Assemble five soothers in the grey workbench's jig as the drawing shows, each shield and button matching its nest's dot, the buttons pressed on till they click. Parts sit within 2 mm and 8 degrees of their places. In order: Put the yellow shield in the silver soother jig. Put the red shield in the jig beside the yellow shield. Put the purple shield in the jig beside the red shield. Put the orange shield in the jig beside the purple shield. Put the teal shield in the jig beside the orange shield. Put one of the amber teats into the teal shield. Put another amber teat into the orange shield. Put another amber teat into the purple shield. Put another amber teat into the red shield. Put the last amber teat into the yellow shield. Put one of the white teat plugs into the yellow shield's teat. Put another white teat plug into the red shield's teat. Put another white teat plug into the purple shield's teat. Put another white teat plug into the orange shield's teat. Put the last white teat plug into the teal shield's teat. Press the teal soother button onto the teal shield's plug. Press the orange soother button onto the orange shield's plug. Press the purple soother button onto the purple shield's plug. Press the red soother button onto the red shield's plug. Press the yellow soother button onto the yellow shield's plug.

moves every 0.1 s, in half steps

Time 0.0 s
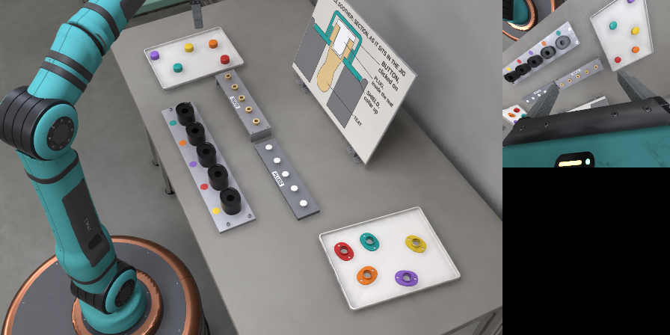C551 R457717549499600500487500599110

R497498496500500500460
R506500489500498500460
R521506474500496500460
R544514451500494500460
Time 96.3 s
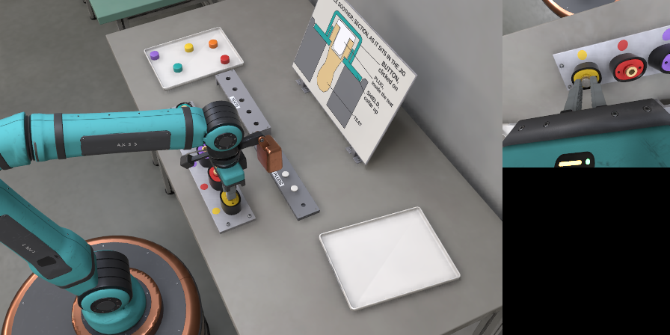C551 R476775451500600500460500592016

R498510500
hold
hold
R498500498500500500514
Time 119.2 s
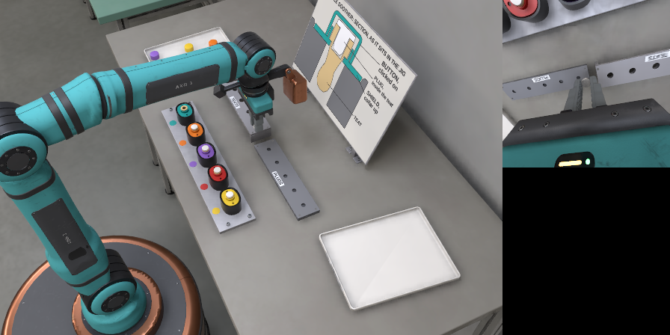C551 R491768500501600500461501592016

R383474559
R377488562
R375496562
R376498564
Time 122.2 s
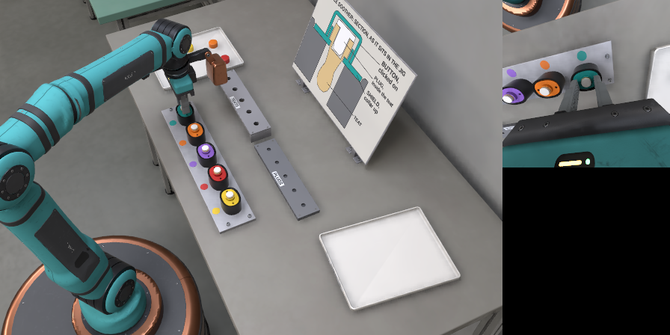C551 R443777526500600500460500592039

hold
R498498498
R498496498
R496482503
R496466511
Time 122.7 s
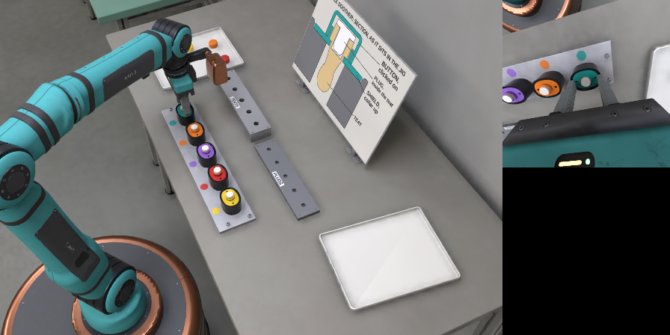C551 R443776526500600500460500592040

R491458540
R484462576
R478474610
R476484629
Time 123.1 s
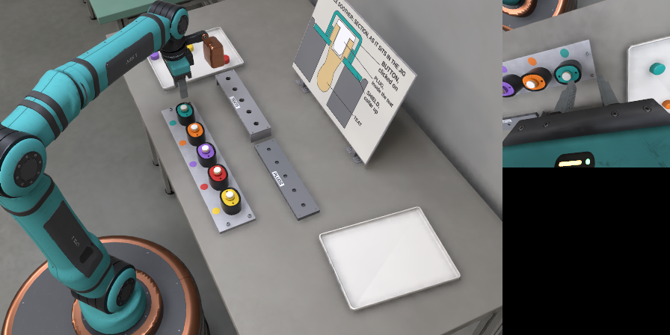C551 R441770538500600500460500592040

R473492637
R471496640
R471502640
R473508637
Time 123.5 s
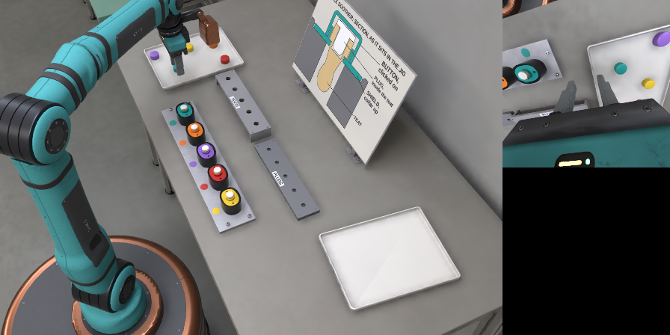C551 R436770561500600499460501592040

R475524625
R477540606
R484548574
R490548545
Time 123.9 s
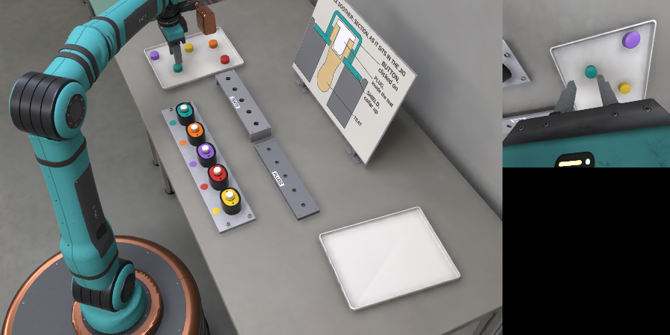C551 R433776577500600499460501592040

R495534519
R497520507
hold
hold
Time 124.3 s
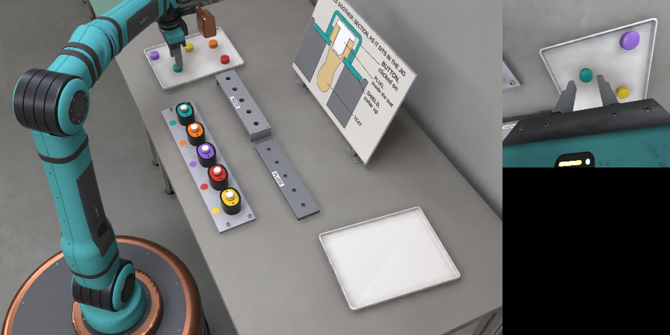C551 R433780579500600500460500592040

hold
R498510498
R498522498
R497530496
R497532496
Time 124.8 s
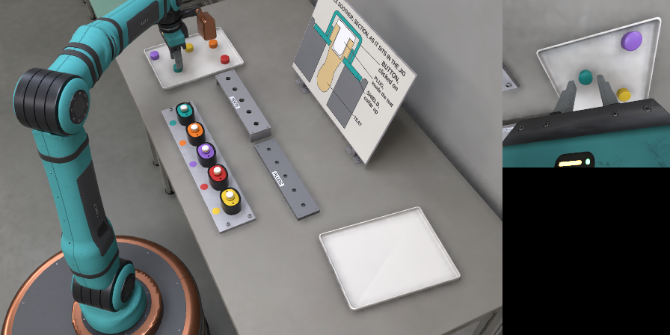C551 R433783579500600500460500592040

R497528496
R498522498
hold
hold
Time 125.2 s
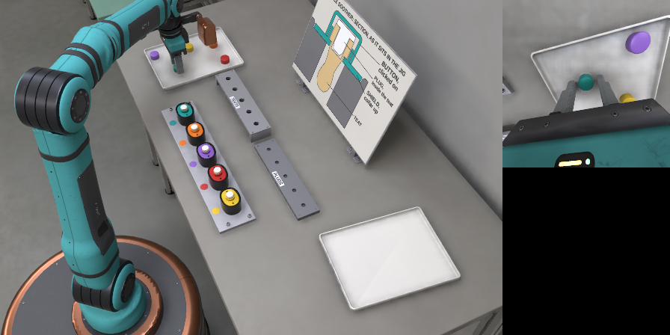C551 R433787579500600500460500592040

R500500498
hold
hold
R498498498500500500460
hold
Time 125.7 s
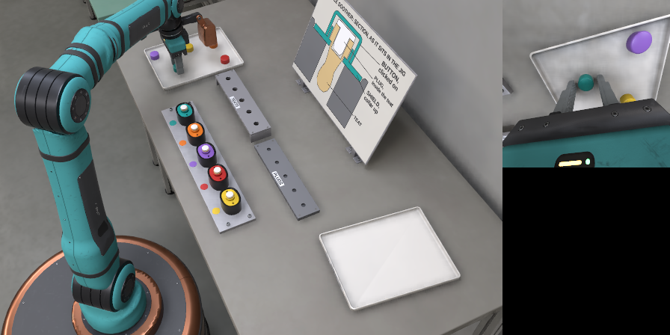C551 R433788579500600500460500592036

hold
hold
R500490498
R500476498
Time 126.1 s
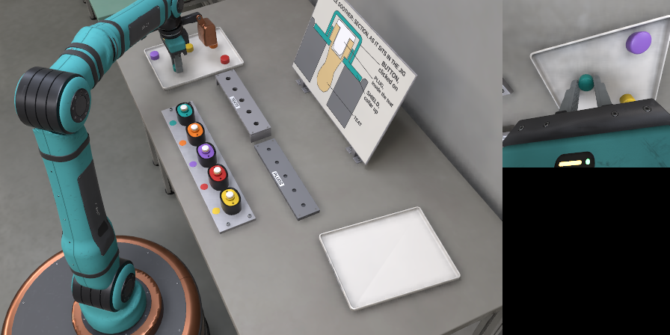C551 R433787579500600500460500592027

R499452494
R500428488
R504414469
R509412439
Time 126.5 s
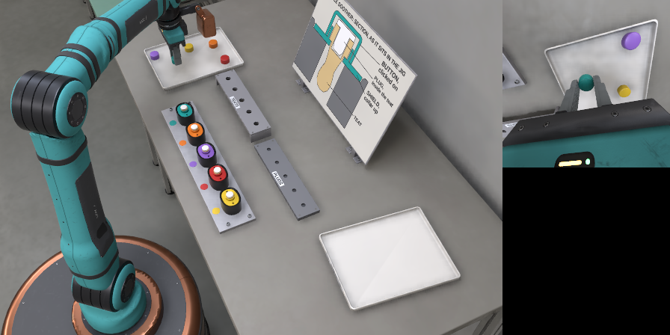C551 R433778578500600500460500592027

R515424410
R519446384
R522470370
R523486363
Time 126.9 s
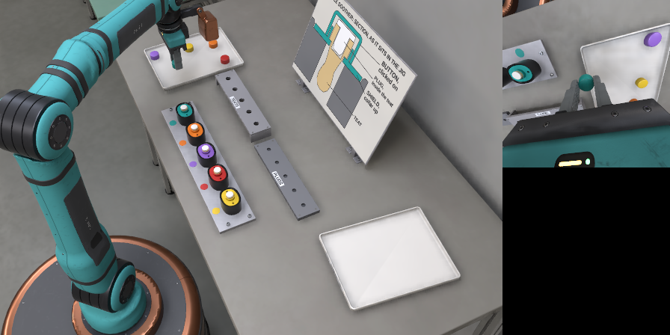C551 R437769559500600500460500592027

R523494363
R523498363
R524504367
R522508378
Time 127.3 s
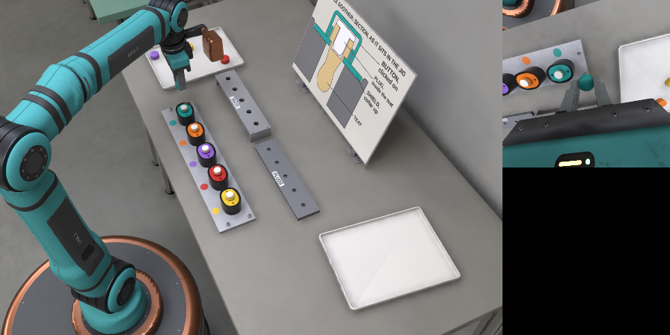C551 R441769537500600500460499592027

R516516399
R511522427
R506522454
hold
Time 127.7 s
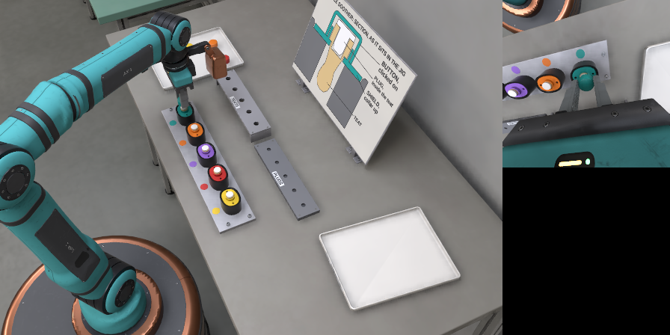C551 R443772527500600500460500592027

hold
hold
R500498498
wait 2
R498502498
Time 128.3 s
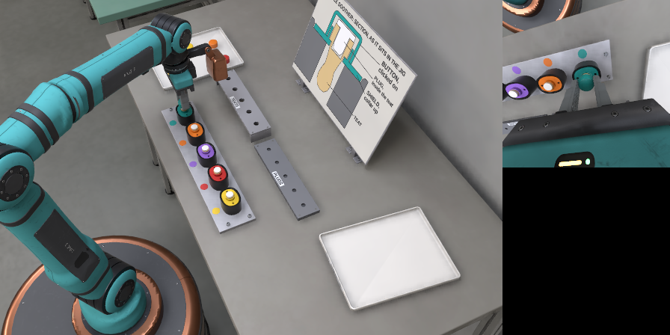C551 R443773525500600500460500592027

R498506498
R498512498
R498514498
R498514498
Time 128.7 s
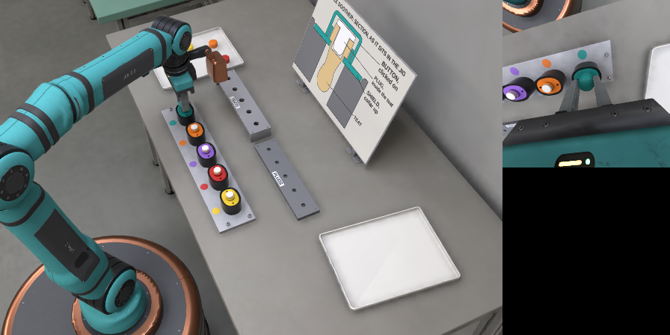C551 R443774525500600500460500592027

R498514498
R498512500
R500512500
R500512498
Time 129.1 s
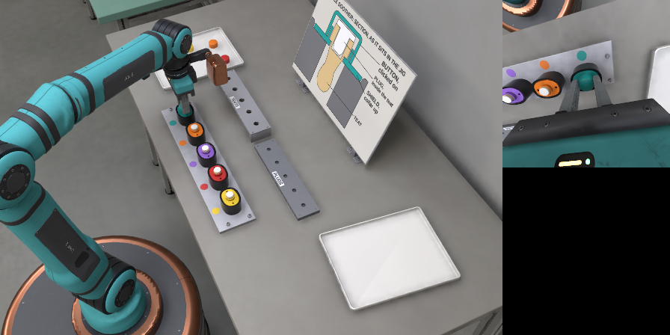C551 R443777526500600500460500592027

R500514498
R498512498
R498514498
R498514498
R498510498
R498506498
R498500498
R498498498
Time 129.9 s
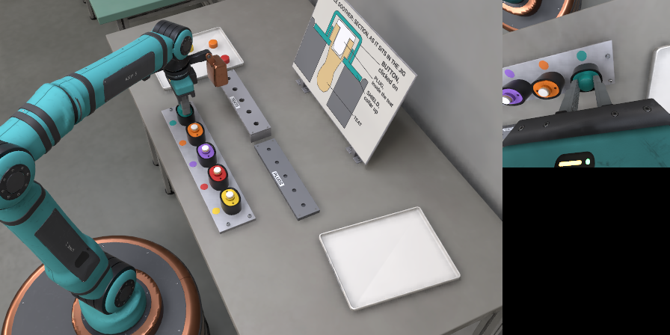C551 R443778526500600500460500592027

hold
hold
R498498498500500500513
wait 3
R500494498
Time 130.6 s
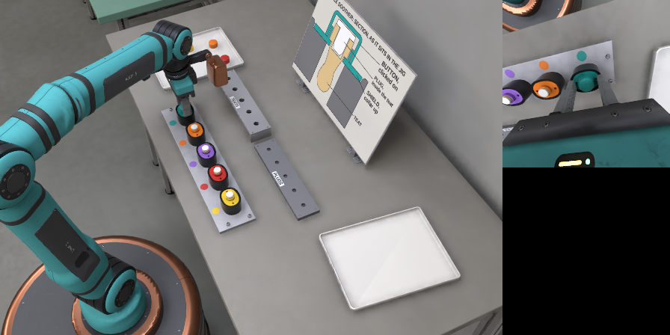C551 R443778526500600500460500592040

R500478498
R499460506
R504452534
R511454569
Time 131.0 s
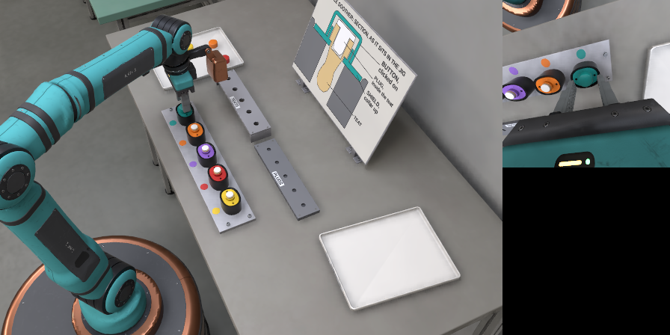C551 R443773527500600500460500592040

R519468600
R523480620
R525490630
R525496634
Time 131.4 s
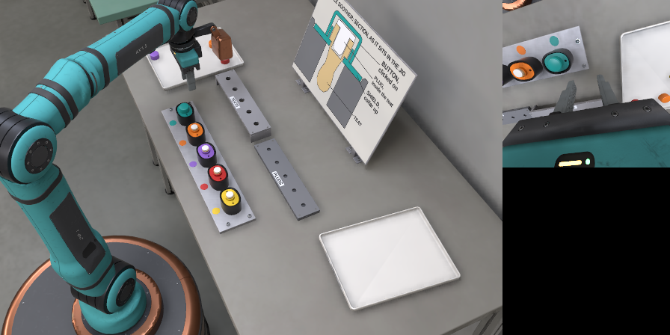C551 R447769544500600499460500592040

R525498634
R525498634
R525496634
R525496634
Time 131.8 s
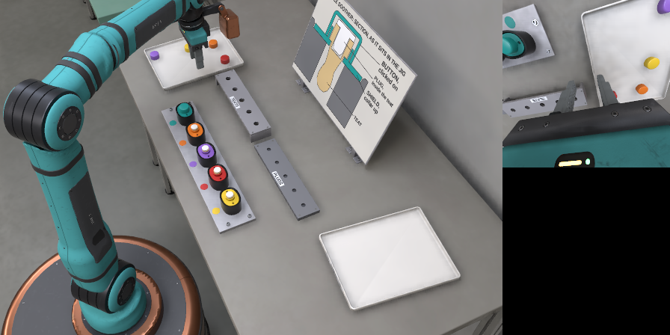C551 R451769566500600499460501592040

R523498634
R525500632
R525506632
R524514628
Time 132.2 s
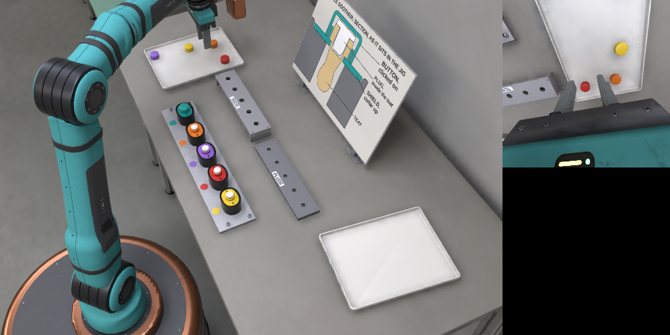C551 R455769585500600499460501592040

R521530612
R517546590
R511550559
R506546533
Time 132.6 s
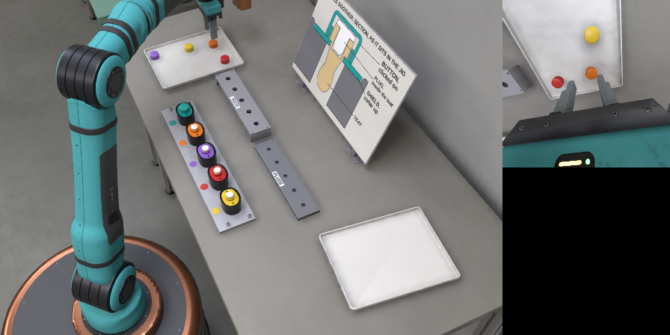C551 R459776604500600499460501592040

R501530514
hold
hold
hold
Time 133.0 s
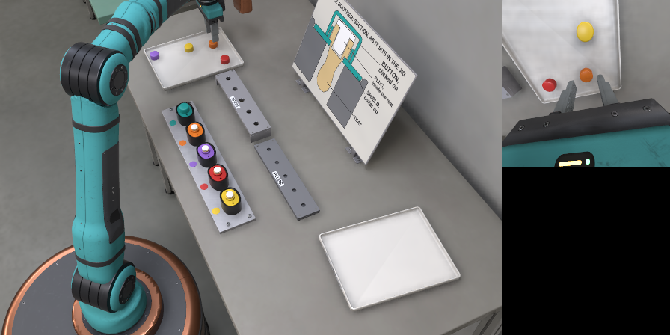C551 R459780606500600500460500592040

hold
R498510498
R498524498
R497532496
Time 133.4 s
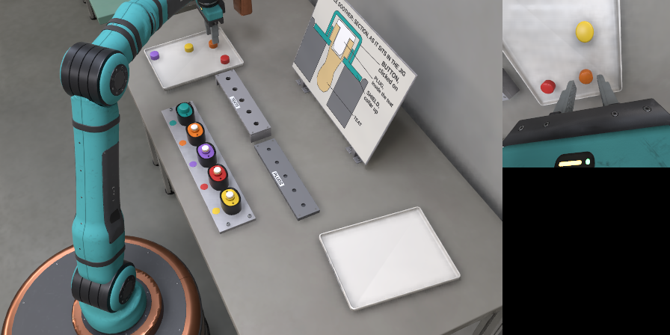C551 R459782606500600500460500592040

R497532496
R497526496
R498522498
hold
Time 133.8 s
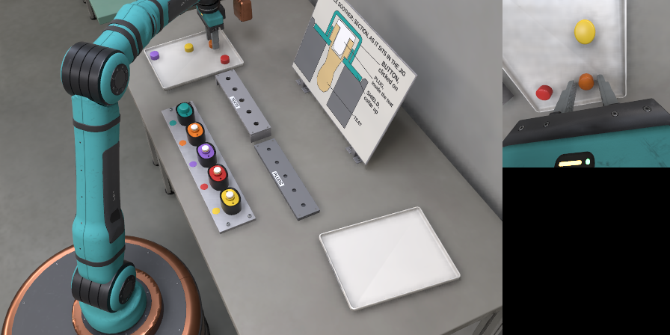C551 R459787606500600500460500592040

hold
R500500498
hold
hold
R498496498500500500460
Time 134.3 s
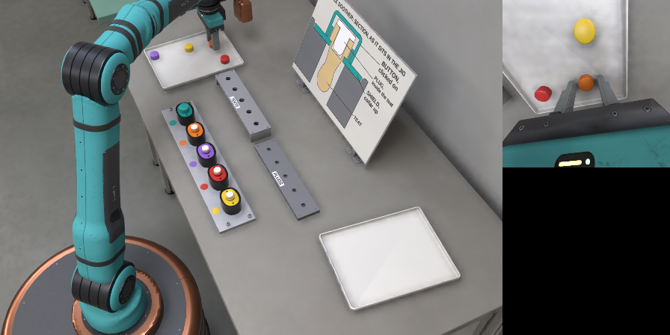C551 R459788606500600500460500592040

R498496498
hold
hold
R500490498
R500474498
